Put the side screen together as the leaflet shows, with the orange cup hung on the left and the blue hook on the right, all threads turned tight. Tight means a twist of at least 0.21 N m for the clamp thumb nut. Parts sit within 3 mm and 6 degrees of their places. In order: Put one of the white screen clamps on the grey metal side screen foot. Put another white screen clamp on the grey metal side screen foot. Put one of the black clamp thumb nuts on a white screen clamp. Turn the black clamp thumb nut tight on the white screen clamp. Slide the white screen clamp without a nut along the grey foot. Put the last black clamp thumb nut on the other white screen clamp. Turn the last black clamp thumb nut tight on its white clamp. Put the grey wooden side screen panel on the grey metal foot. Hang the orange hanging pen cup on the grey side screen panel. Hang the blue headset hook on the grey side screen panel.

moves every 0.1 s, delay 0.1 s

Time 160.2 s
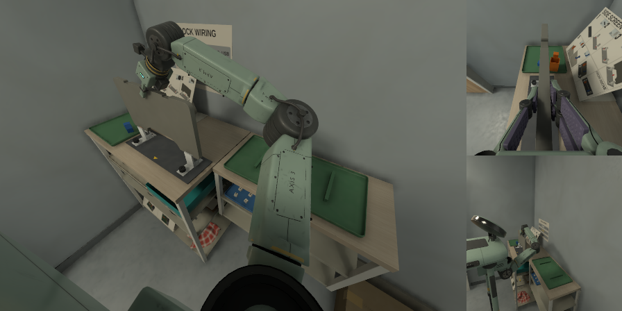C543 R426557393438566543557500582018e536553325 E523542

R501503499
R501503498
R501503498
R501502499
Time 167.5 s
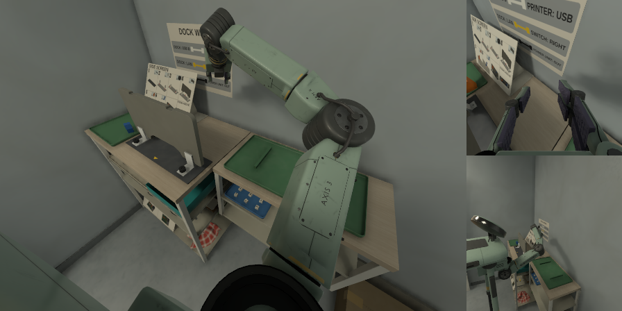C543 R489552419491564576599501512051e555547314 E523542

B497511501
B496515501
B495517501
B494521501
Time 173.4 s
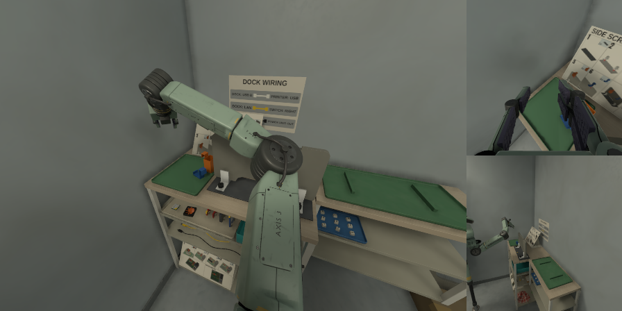C530 R435557407470564571592500538051e527553325 E507530

R515521512500516500500e495510506
R517522514500518500500e494505504
R517521513500518500500
R518522513500519499500
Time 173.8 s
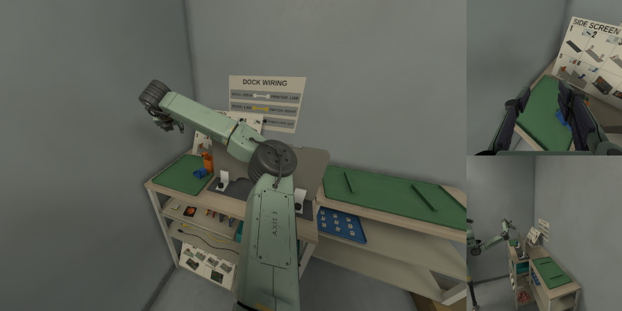C530 R442566412488564576599501515051e525556327 E507530

R517522513500519499500
R517522513500519500500
R517522512500518500500
R518522513500518499500
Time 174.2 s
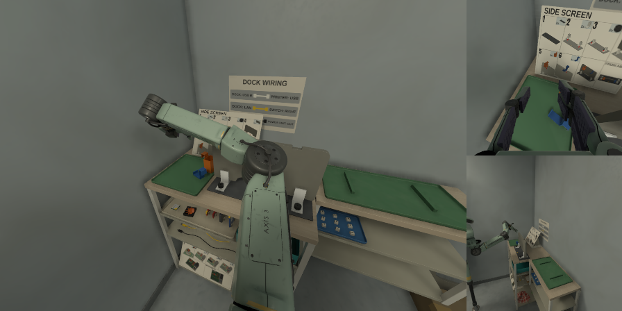C530 R449575417509564576599501488051e520558329 E507530

R517522513500519499500
R517522512500519500500
R517523512500518500500
R516521512500517500500
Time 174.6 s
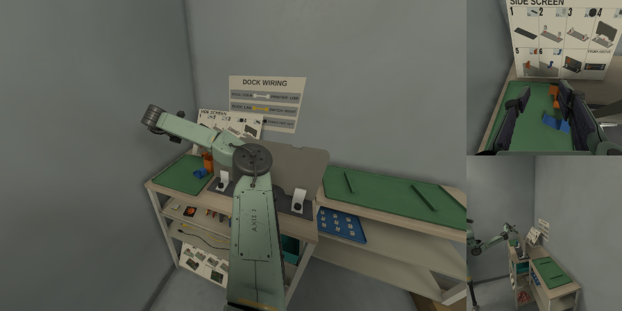C530 R458586423531565570591500459051e513562331 E507530

R512516509500514499500
R509511506500510499500
R505506503
hold
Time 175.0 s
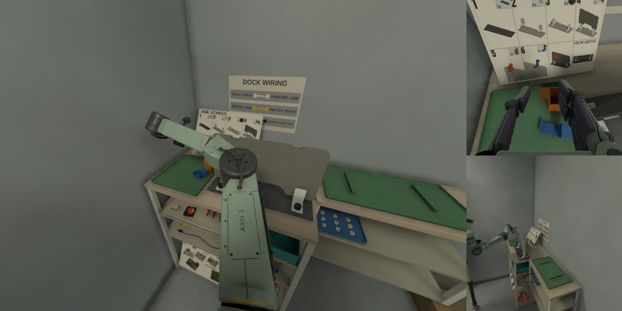C530 R461591426542564564584500446051e507564332 E507530

R500500500501500500500
hold
R500500500500500500500
hold
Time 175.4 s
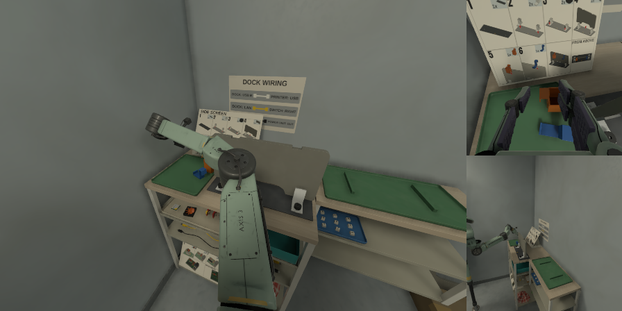C530 R462591426542564564584500446051e507564332 E507530

hold
R502508503
R504518507
R506525510
R506525510
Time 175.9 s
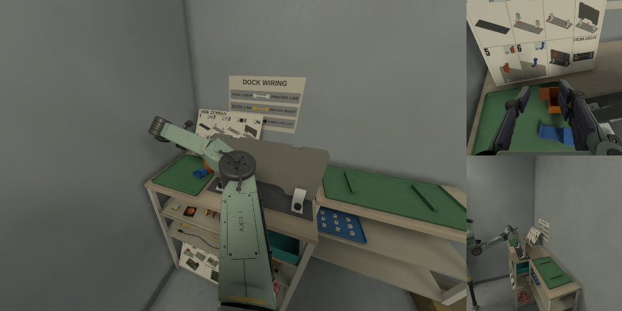C530 R463597429542564564584500446051e507567333 E507530

R506522508
R505518507
R503513505
R502509503
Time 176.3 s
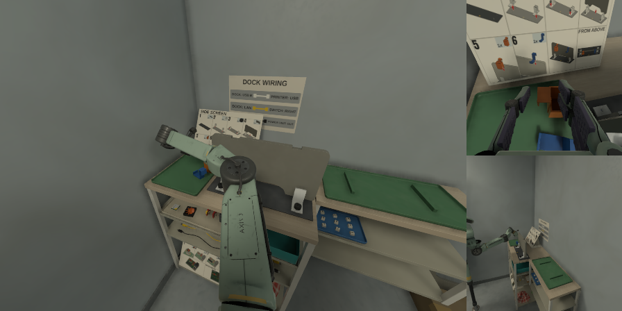C530 R465605432542564564584500446051e508571333 E507530

R501505501
hold
hold
R499500500500500500460
hold
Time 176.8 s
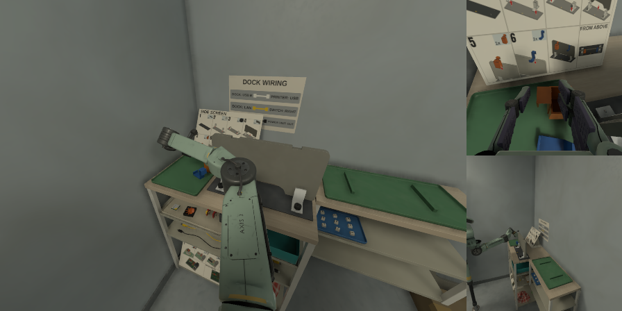C530 R465606432542564564584500446051e508572334 E507530

R500500500
hold
hold
hold
